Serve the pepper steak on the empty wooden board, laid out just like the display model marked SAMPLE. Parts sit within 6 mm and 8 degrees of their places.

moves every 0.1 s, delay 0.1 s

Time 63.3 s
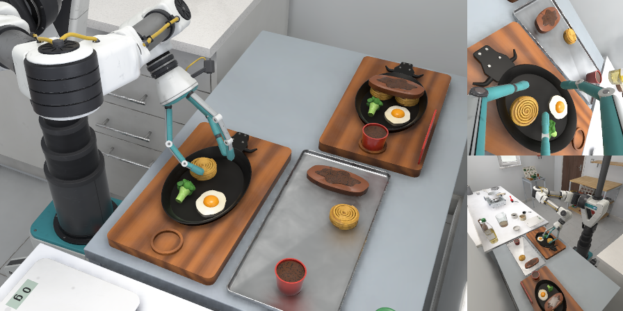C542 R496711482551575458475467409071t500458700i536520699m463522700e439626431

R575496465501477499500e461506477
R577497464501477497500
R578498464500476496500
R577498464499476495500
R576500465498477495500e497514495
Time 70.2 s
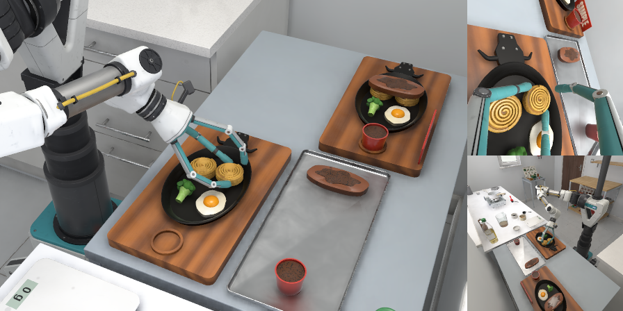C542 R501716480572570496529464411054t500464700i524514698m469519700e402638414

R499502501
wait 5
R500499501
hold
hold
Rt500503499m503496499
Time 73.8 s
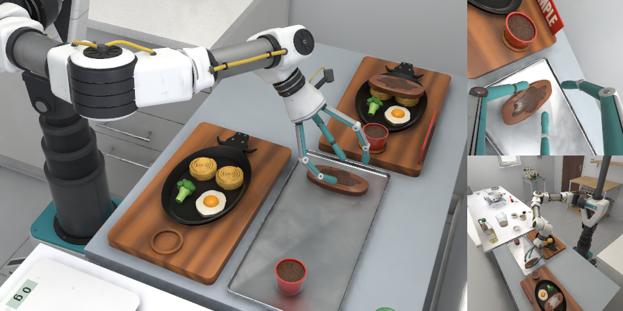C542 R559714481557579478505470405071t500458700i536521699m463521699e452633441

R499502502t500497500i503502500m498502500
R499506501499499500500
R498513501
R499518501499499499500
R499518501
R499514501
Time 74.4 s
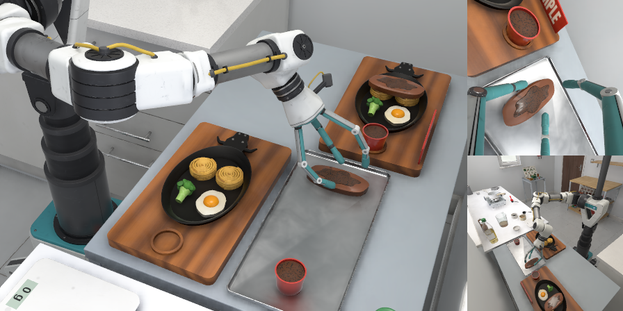C542 R559718481557579478506469405076t500455700i539522699m462522699e453635441

R499507501
hold
hold
hold
hold
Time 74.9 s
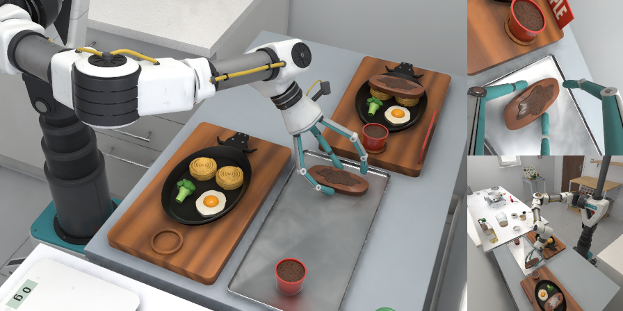C542 R559721481558578478506469405076t500455700i539522699m462523699e453637441

R500500501t500506500i495497500m505497500
R500501501t500511500i491494500m509494500
Rt500512500i490494500m510494500
R499501501t500501499i499500500m501499500
R499500501t500503499i498499499m505494499
Rt500507498i493496498m511490497
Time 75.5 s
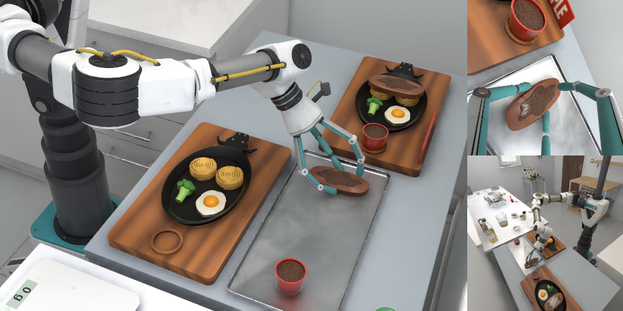C542 R559722481558578478506469405062t500462699i531518699m467521700e453637441

Rt500509498i491494498
Rt500512498i491495498m512489497
R500494501
R499488502t500510499i498499500m511488498
R499476502t500509499m510487498
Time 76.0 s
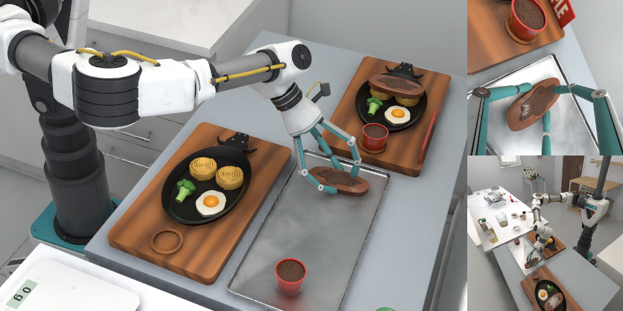C542 R559722481558578478506469405051t500465699i519511696m469521699e453637441

R496467502
R489460502
R479460502
R463467503
R448476503e471482481
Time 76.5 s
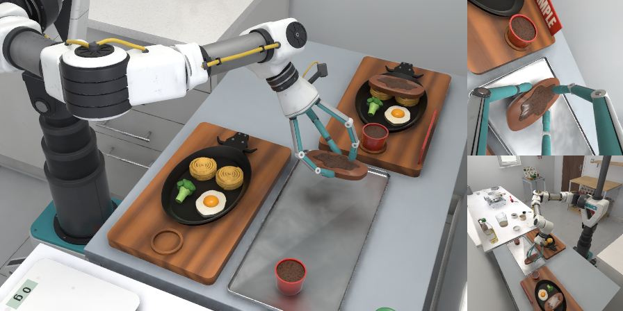C542 R555709481558578478506469405051t500464699i520511697m469521699e450632439

R435486503500501501500
R426493503m510486497
R421498503500502501500
R419499503
R419500504e462496480
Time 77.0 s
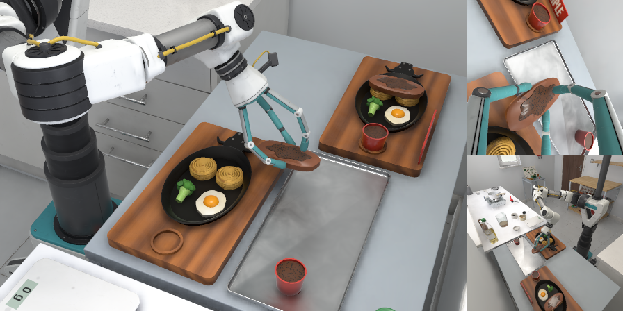C542 R532705482558578478505469405051t500464699i520511697m469520699e437626430

R421500504500502501500e463496482
R429501504
R440502503
R457503503
R472503502
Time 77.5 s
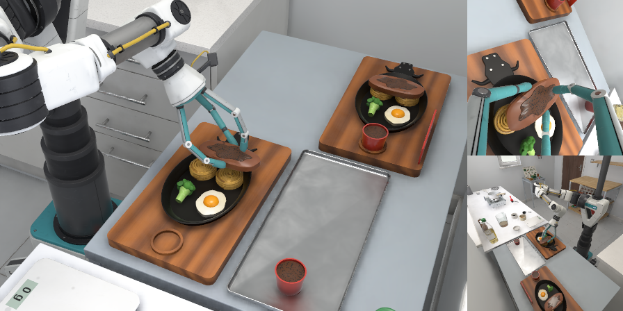C542 R500706482558578477503469405051t500464699i520511697m469520699e423625423

R485502503
hold
hold
hold
hold
R500502501499501500500
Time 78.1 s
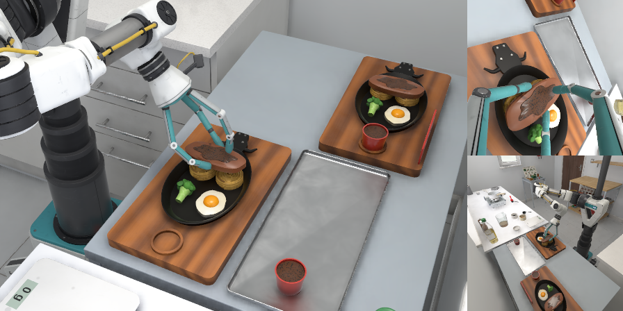C542 R494707483557579476503469405051t500464699i520511697m469520699e420626421

R500505501
R501512501
R501515501500501500500
R501515501
R500511501500501500500
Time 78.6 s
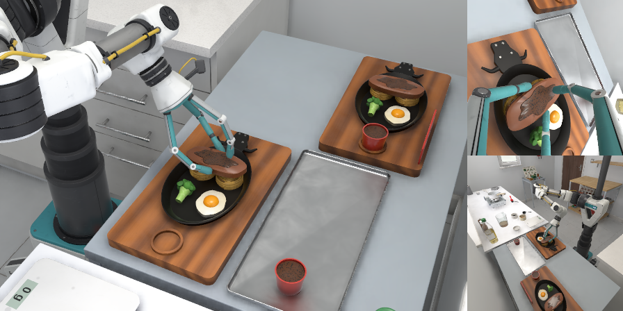C542 R495710482557579475502469405051t500464699i520511697m469520699e422627422

R499506501
Rm510486497
R499500502
hold
hold
Rt500507499m507490498
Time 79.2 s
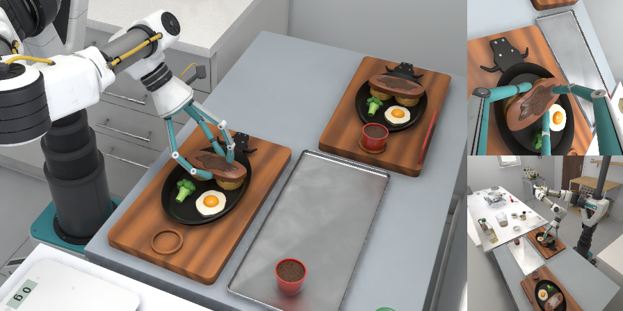C542 R495713482556579475501469405051t500464699i520511697m469520699e424629422

R499498501t500502500m502496500
Rt500499500m499500500
R499497501t500499500i501501500m499500500
R499494502t500499500i502501500m499500500e495496499
R500489501t500498500i503502500m498501500e492494498
R503483495500499499500t500495500i508504501m495502500e483493495
R507478487500498498500t500493500i514508502m494502500
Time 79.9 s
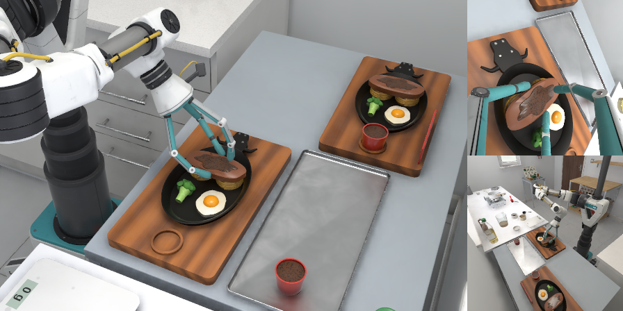C542 R495711482556579475501469405058t500461699i522513697m465522700e423628422

R513477472500497497500t500496500i513507502m496501500
R519480459499496496500t500500499i508505501m500499500
R526486443499494495500t500501500
R532492432498493494500t500501500
R535496425498492493500m501499500
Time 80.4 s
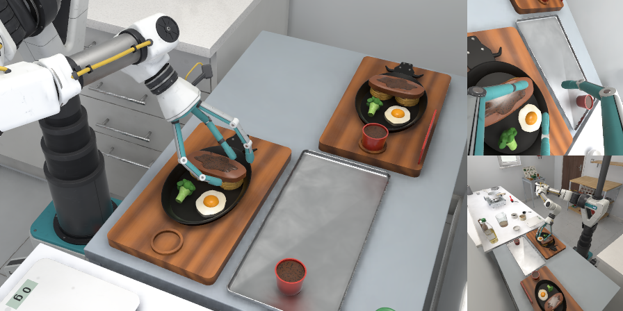C542 R503704468561576478505468405074t500456699i537521699m462523700e408628417

R536498423497492493500i501500500e450522491
R536500422497491493500e460519494
R536500422497492493500e470516496
R535501425497492493500e481515498
R532504430497493493500e489512498
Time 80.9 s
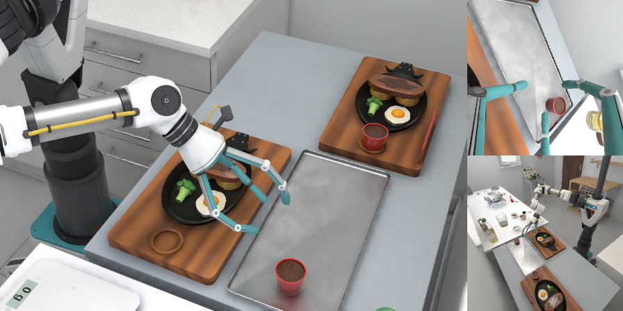C542 R518703437570570483513465407074t500457699i537521699m462522700e389637412

R527507442497494493500e496510499
R520510455498496494500
R513511472
R507510486499499498500
R503507496
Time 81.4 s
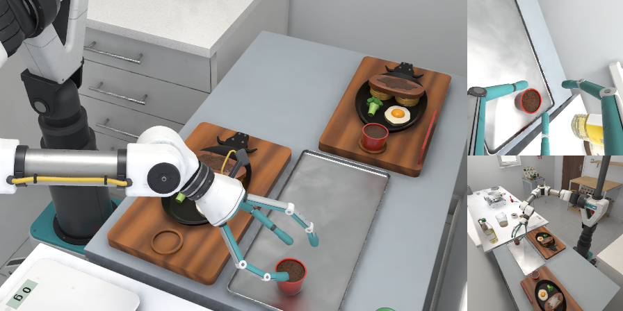C542 R528706418575565487517462409074t500457699i537521699m462522700e387640412

hold
hold
R499499502
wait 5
R499498502
hold
hold
R500502502
R500507502
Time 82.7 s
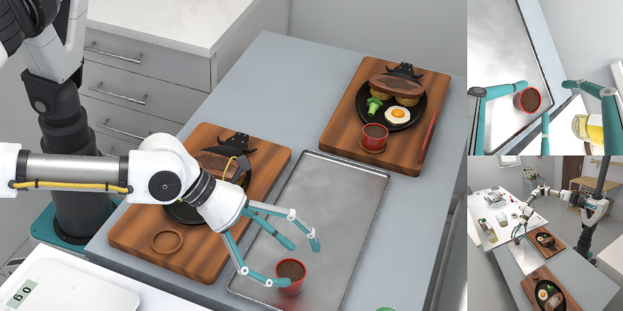C542 R528708416576564487517461409074t500457699i537521699m462522700e388641412

R500514502
R500519502
R500518502
R500514502
hold
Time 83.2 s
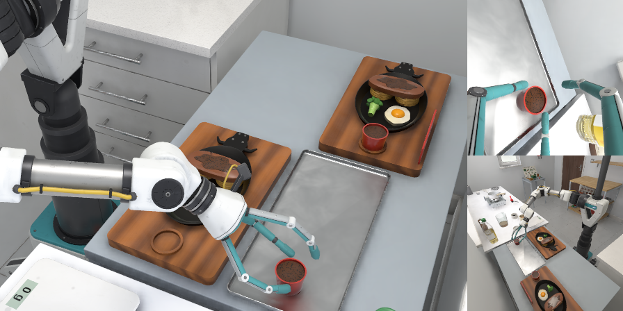C542 R529714416576564487517461409074t500457699i537521699m462522700e389642412

hold
hold
hold
R499501501t500505500i495498500m505497499
Rt500511500i490495500m510494499
R499501502t500512500i490494500m510494500
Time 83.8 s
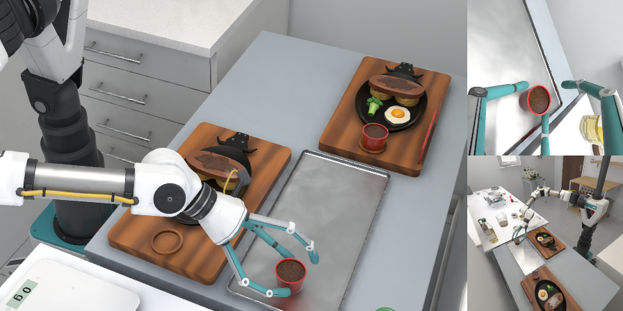C542 R529716416576564487517461409067t500460699i535520699m465520699e390643412

Rt500506500i496497500m504498500
Rt500502499i498499499m504496499
Rt500504499i496498499m507492498
Ri496498499
Rt500508499i494497499m509492498
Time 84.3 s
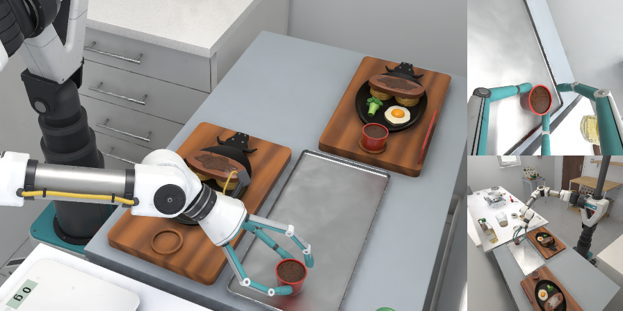C542 R529717416576564487517461409054t500465699i525515698m470519699e390643412

R500494502
R499489502
R495480503m508491498
R488474506
R476471511
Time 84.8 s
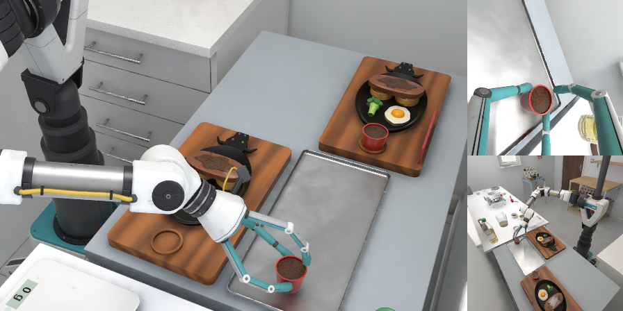C542 R528715416576564487517461409050t500466699i521512698m470520699e389643412

R462474515
R447482521
R435489525
R427495529
R424497530
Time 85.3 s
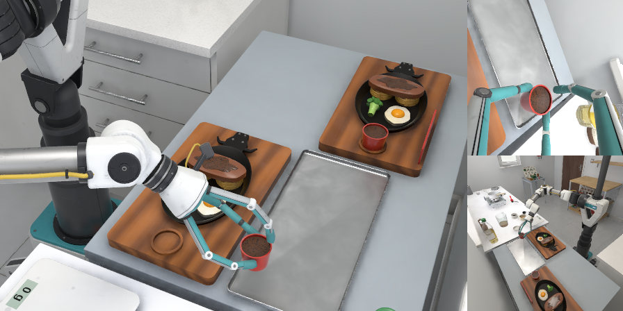C542 R513706422576564486517461409050t500466699i521512698m470519699e372645412

R424499531500501500500e423529526
R426500530m508490498e423532531
R434501528e430531534
R444502524e439528535
R459503518
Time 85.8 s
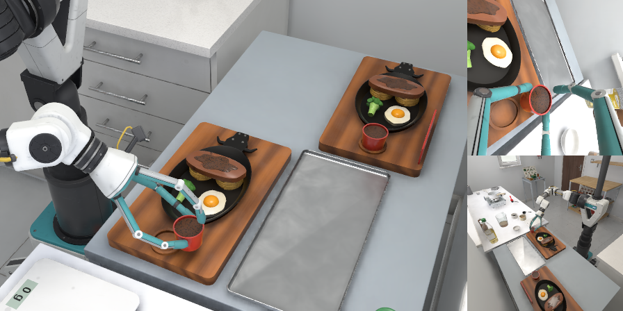C542 R481706434576563485515461409050t500466699i521512698m470519699e342656422

R473502512
R486502507
R494501504
hold
hold
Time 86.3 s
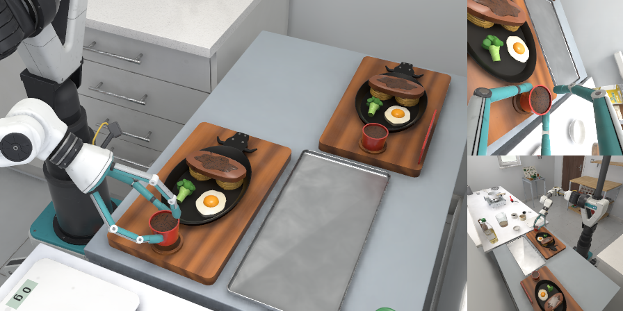C542 R472708437576564486516461409050t500466699i521512698m470519699e330661429

hold
R500501502
R500504502
R501509502
R501512502
R500511502m507489498
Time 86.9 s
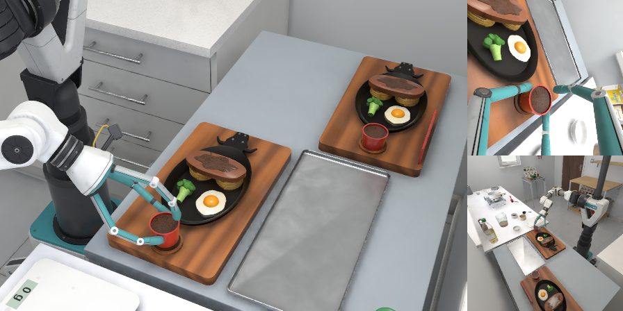C542 R472709437576564486516461409050t500466699i521512698m470519699e330661429

R500508502
hold
hold
hold
Rt500505499m506493498
Rt500502500m502498500
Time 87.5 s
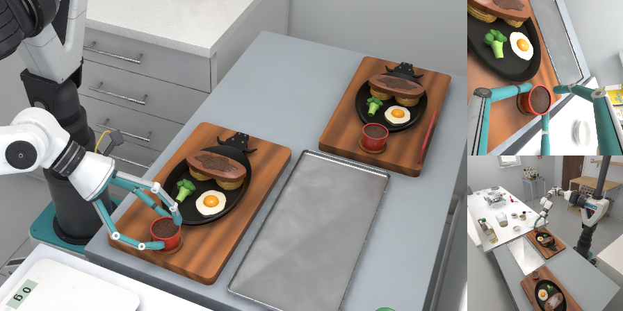C542 R472712437576564486516461409050t500465699i521512698m470518699e330660429

R500498501t500499500i501500500m499500500
Rt500499500i501501500m498500500
R500494502t500498500i502501500m498500500
R499489502t500498500i503502500m498500500
R497478503t500494500i507504501m495502500
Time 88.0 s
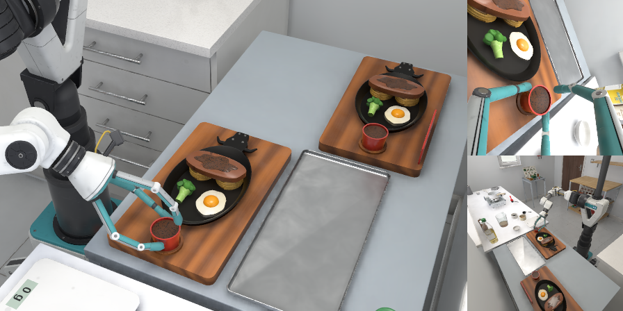C542 R472712437576564486516461409054t500463700i522513698m468520700e330660429

R494467503t500490500i515509501m491505500e491504507
R487453504t500486500i519511501m487507500e487509512
R480443505t500484500i519511501m486508500e483510515
R474438507t500483500i517510501m485508500e481513517
R472441508t500490500i512506500m491505500
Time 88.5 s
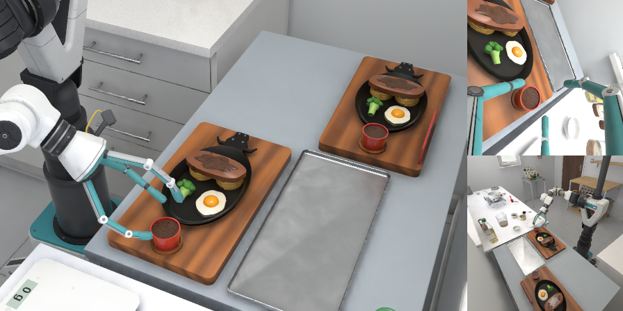C542 R469699437575564486515461409092t500446700i543525699m453527700e327662431

R476452507
R482466506
R489480504i501501500
hold
hold
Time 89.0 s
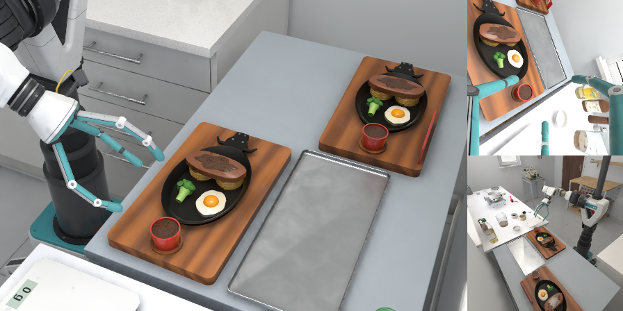C542 R460681440576564486516461409114t500437700i555531699m445532700e323664435

hold
hold
hold
hold
hold
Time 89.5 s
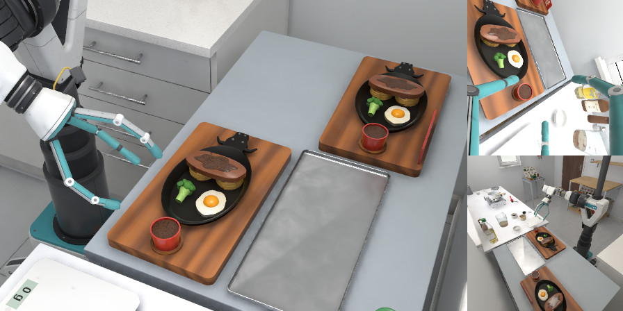C542 R459680440576564486516461409115t500437700i555532699m445532700e323664435

hold
hold
hold
hold
hold
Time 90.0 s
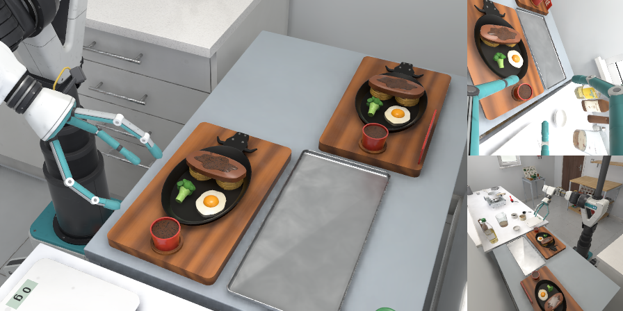C542 R459680440576564486516461409115t500437700i555532699m445532700e323664435

done
